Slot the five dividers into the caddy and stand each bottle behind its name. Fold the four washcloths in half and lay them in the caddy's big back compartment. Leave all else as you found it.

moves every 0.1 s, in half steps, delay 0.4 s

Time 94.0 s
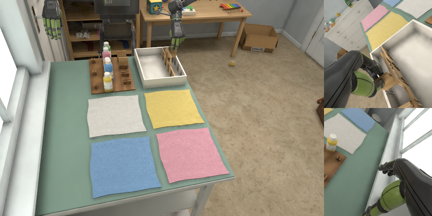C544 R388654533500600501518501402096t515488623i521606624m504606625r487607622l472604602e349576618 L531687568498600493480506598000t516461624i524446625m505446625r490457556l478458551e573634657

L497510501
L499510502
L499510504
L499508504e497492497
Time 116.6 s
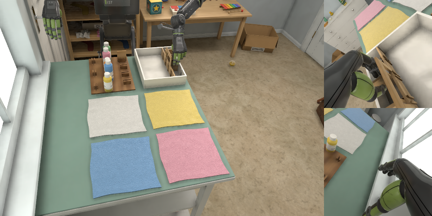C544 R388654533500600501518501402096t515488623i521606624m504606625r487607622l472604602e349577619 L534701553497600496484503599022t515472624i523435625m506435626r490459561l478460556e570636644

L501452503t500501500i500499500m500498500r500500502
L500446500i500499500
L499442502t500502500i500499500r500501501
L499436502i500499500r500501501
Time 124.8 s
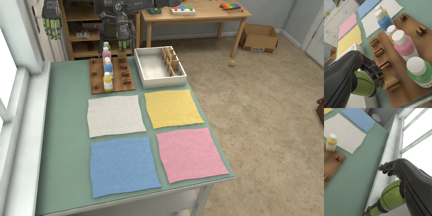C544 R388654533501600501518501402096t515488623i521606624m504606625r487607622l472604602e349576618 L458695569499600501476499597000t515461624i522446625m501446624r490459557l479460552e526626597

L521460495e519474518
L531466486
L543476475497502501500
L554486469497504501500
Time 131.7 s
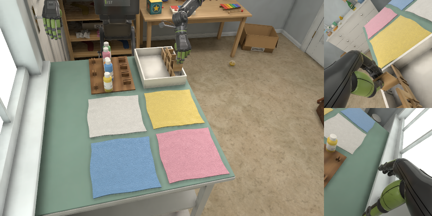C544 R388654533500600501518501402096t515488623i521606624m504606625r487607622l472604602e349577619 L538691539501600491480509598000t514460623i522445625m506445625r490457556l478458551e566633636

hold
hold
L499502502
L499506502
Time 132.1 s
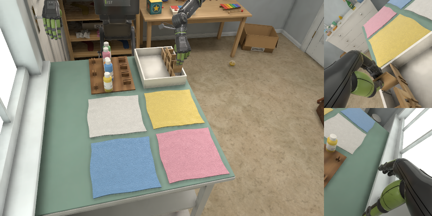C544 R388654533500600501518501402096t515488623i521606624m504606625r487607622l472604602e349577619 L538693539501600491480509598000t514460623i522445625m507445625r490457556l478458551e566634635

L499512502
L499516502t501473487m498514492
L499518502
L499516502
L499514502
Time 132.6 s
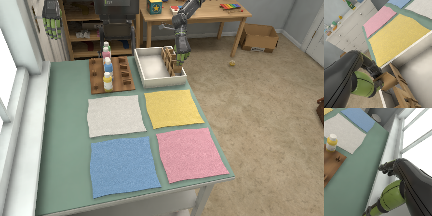C544 R388654533500600501518501402096t515488623i521606624m504606625r487607622l472604602e349577619 L538694539501600491480509598000t514460623i522445625m507445625r490457556l478458551e566635635

L499512502
L499510502
L499506502
L499506502
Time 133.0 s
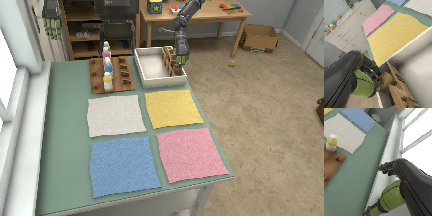C544 R388654533500600501518501402096t515488623i521606624m504606625r487607622l472604602e349577619 L537698539501600491480509598000t513460623i522445625m501446625r490457556l478458551e566636635

L499506502
L499506502
Li498517492m504515491
hold
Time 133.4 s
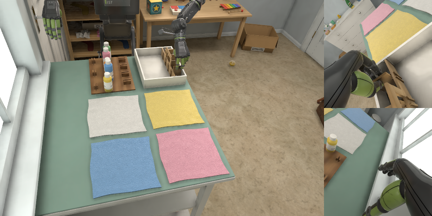C544 R388654533500600501518501402096t515488623i521606624m504606625r487607622l472604602e349577619 L537700539501600491480509598000t513460623i522445625m501446625r490457556l478458551e566637634

L499504502
Lt501473487i498516493m498514493
hold
L499502502
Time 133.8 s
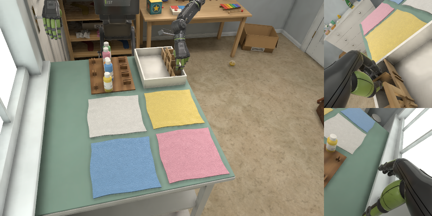C544 R388654533500600501518501402096t515488623i521606624m504606625r487607622l472604602e349577619 L537701539501600490480510598000t513460623i522445625m503446625r490457556l478458551e566638634

L499500502
L499498504t501479491i498512495m496511494
Lt500493498i500504499m498504499
L499498502t500501500i500499500m501499500
Lt500503500i500497500m501497500
Lt500505499i500495499m502495499
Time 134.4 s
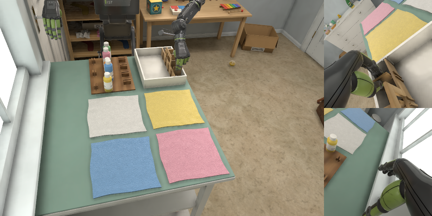C544 R388654533500600501518501402096t515488623i521606624m504606625r487607622l472604602e349577618 L538701539501600491480509598000t513461623i523446625m509446625r490457556l478458551e566638634

Lt501510500i500490500m501489499r500502504l501502504
Lt501508501i500492500m499491500l500501503
Lt501505501m498495500r500502507l501502506
L499494502i500499500r500500504l500500503
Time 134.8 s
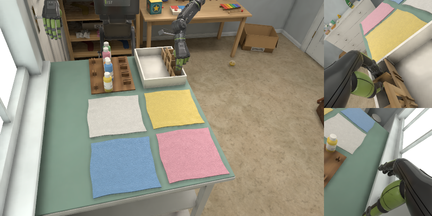C544 R388654533500600501518501402096t515488623i521606624m504606625r487607622l472604602e349577619 L538701539501600491480509598005t513463624i523443625m509443626r490457556l478458551e566638634

L499478502t501500500m498500500r500500502l500500503
L499462502r500500502l500500502
L501454503e501476504
L501452503t500501500i500499500m499499500r500500502
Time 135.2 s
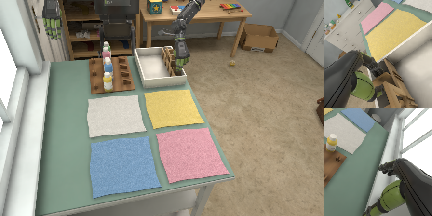C544 R388654533500600501518501402096t515488623i521606624m504606625r487607622l472604602e349577619 L538701539501600491480509598022t514472624i523435625m508434625r490459561l478460556e566638634

L499446502r500500502l501500501
L499438502t500502500i500498500m500499500
L499434502m500499500
L499438502r500501501
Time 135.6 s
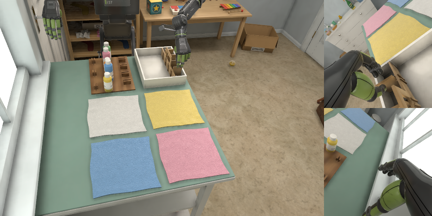C544 R388654533500600501518501402096t515488623i521606624m504606625r487607622l472604602e349577619 L538694539501600491480509598022t515472624i523435625m507434625r490459564l478460558e566635635

L499462502
L497486501
hold
hold
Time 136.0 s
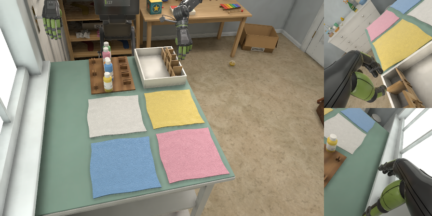C544 R388654533500600501518501402096t515488623i521606624m504606625r487607622l472604602e349577619 L538680539501600491480509598026t515474624i523433625m506433625r490459566l479460559e566630637

L485496501501506498500t500502500i500498500m500498500
L466492500503514499500t500504500i500496500m500497500
L445488499506522500500m500497500
L431486496508526501500t500504500i500497500m500496500e483484470
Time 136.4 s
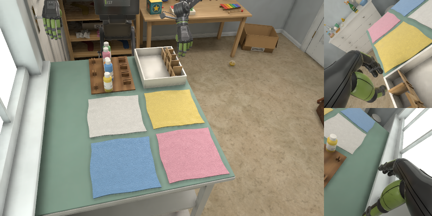C544 R388654533500600501518501402096t515488623i521606624m504606625r487607622l472604602e349577619 L538678539501600491480509598026t515474624i523433625m506433625r490460566l479460559e566629637

L425486496508528501500e479482465
L424486498508530501500i500498500e477484464
L426490498506530500500
L428490499504532499500t501501500
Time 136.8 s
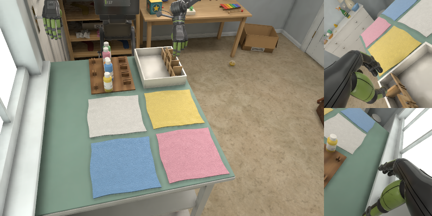C544 R388654533500600501518501402096t515488623i521606624m504606625r487607622l472604602e349577619 L530677539501600494492506600033t514477624i523429625m506430625r490460566l479460559e565629634

L429494502503532499500
L431498502502532501500i500499500m500499500
L431500502499534502500
L434500501499534502500t500501500
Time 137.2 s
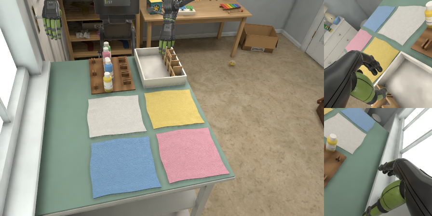C544 R388654533500600501518501402096t515488623i521606624m504606625r487607622l472604602e349576618 L511674538500600500518500598037t515479624i523427625m506427625r490460566l479460559e559625625

L433500503500534500500e475500470
L431500502500534500500t500501500m500499500e471498468
L431498502500534500500
L433500503500534500500t500501500i500499500
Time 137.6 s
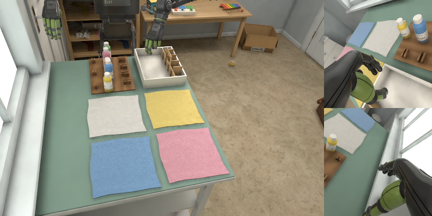C544 R388654533500600501518501402096t515488623i521606624m504606625r487607622l472604602e349576618 L498674538500600500539500592038t515479624i523426625m506426625r490460566l479460559e556626621

L433498503500534500500
L433498503499532502500t500501500m500499500
L431498502499532502500
L433500503500534500500t500501500i500499500
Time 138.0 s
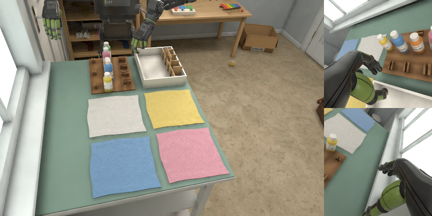C544 R388654533500600501518501402096t515488623i521606624m504606625r487607622l472604602e349577619 L481675538500600501564499577040t515480624i523426625m506425625r490460566l479460559e548627612

L433500503498534499500e453506466
L433500503500534500500t500501500m500499500
L433498503500534500500
L435500502500532500500
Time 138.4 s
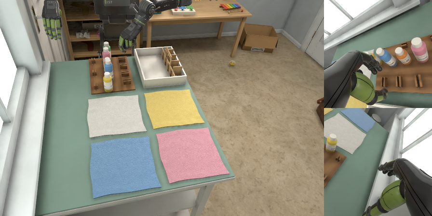C544 R388654533500600501518501402096t515488623i521606624m504606625r487607622l472604602e349577619 L467675539500600501581500558041t515481624i523425625m506424625r490460566l479460559e540630605

L442506502499526502500
L452514504499520502500
L465520502498514499500
L476524502498508499500
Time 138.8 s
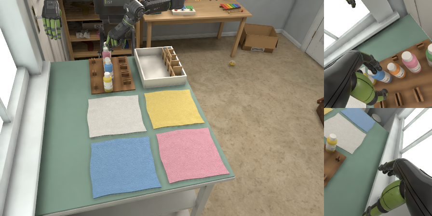C544 R388654533500600501518501402096t515488623i521606624m504606625r487607622l472604602e349576619 L454675539500600501592500539043t515482624i523424625m506424625r490460566l479460559e531631599

L485522501500504500500e483508494
L490516503
L495506502499502502500
hold
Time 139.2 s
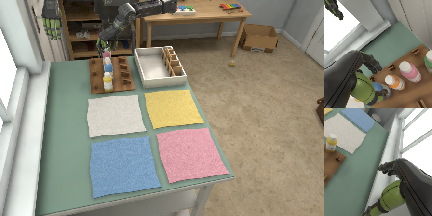C544 R388654533501600501518501402096t515488623i521606624m504606625r487607622l472604602e349576619 L444679539500600500597500526043t515482624i523424625m506424625r490460566l479460559e522635595

hold
hold
hold
hold
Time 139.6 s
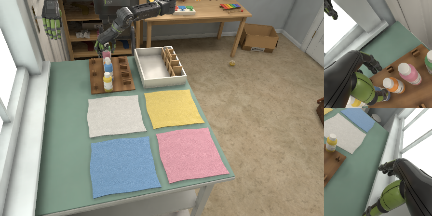C544 R388654533501600501518501402096t515488623i521606624m504606625r487607622l472604602e349576619 L441682539499600501597501524043t515482624i523424625m506424625r490460566l479460559e520636594

L506498502
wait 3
L501504503m500501500
L501512503
L501524503t500495500i500502500m500503500r500500499
